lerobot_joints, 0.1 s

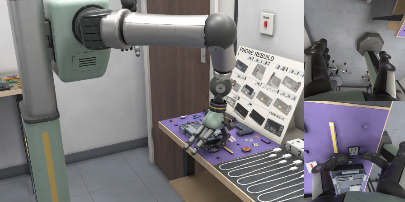R joints 93 48 -124 106 -64 0 -41, 431 -289 3, -14 -1 -99, -98 -12 14, 28, tips 0 -24 128, 23 103 129, 0 22 130, -23 103 129. L joints 148 67 -136 132 -84 21 -122, 379 349 255, 0 0 -100, 0 -100 0, 126, tips 0 76 145, 23 -74 147, 0 -74 147, -23 -74 147. Torso joints 708. Base. Camera -225 -1324 632, 36 87 -34, 92 -40 -4
{"right_j1.pos": 93.3, "right_j2.pos": 47.9, "right_j3.pos": -123.6, "right_j4.pos": 106.2, "right_j5.pos": -64.3, "right_j6.pos": -0.2, "right_j7.pos": -40.7, "right_grip.pos": 22, "right_thumb_x.pos": 0.0, "right_thumb_y.pos": -23.7, "right_thumb_z.pos": 128.4, "right_index_x.pos": 23.0, "right_index_y.pos": 102.8, "right_index_z.pos": 128.7, "right_middle_x.pos": 0.0, "right_middle_y.pos": 22.1, "right_middle_z.pos": 130.3, "right_ring_x.pos": -23.0, "right_ring_y.pos": 102.6, "right_ring_z.pos": 129.0, "left_j1.pos": 148.1, "left_j2.pos": 67.3, "left_j3.pos": -136.1, "left_j4.pos": 132.5, "left_j5.pos": -83.8, "left_j6.pos": 20.5, "left_j7.pos": -122.2, "left_grip.pos": 100, "left_thumb_x.pos": 0.0, "left_thumb_y.pos": 75.7, "left_thumb_z.pos": 144.9, "left_index_x.pos": 23.0, "left_index_y.pos": -74.0, "left_index_z.pos": 146.6, "left_middle_x.pos": 0.0, "left_middle_y.pos": -74.0, "left_middle_z.pos": 146.6, "left_ring_x.pos": -23.0, "left_ring_y.pos": -74.0, "left_ring_z.pos": 146.6, "t1.pos": 707.6, "forward.pos": 0.0, "left.pos": 0.0, "turn_left.pos": 0.0}

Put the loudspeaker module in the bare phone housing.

{"right_j1.pos": 93.2, "right_j2.pos": 47.9, "right_j3.pos": -123.7, "right_j4.pos": 106.1, "right_j5.pos": -64.1, "right_j6.pos": -0.3, "right_j7.pos": -40.9, "right_grip.pos": 15, "right_thumb_x.pos": 0.0, "right_thumb_y.pos": -18.9, "right_thumb_z.pos": 129.3, "right_index_x.pos": 23.0, "right_index_y.pos": 102.8, "right_index_z.pos": 128.6, "right_middle_x.pos": 0.0, "right_middle_y.pos": 17.1, "right_middle_z.pos": 130.3, "right_ring_x.pos": -23.0, "right_ring_y.pos": 102.2, "right_ring_z.pos": 128.7, "left_j1.pos": 148.1, "left_j2.pos": 67.2, "left_j3.pos": -136.1, "left_j4.pos": 132.5, "left_j5.pos": -83.8, "left_j6.pos": 20.5, "left_j7.pos": -122.2, "left_grip.pos": 100, "left_thumb_x.pos": 0.0, "left_thumb_y.pos": 75.7, "left_thumb_z.pos": 144.9, "left_index_x.pos": 23.0, "left_index_y.pos": -74.0, "left_index_z.pos": 146.6, "left_middle_x.pos": 0.0, "left_middle_y.pos": -74.0, "left_middle_z.pos": 146.6, "left_ring_x.pos": -23.0, "left_ring_y.pos": -74.0, "left_ring_z.pos": 146.6, "t1.pos": 707.4, "forward.pos": 0.0, "left.pos": 0.1, "turn_left.pos": 0.0}
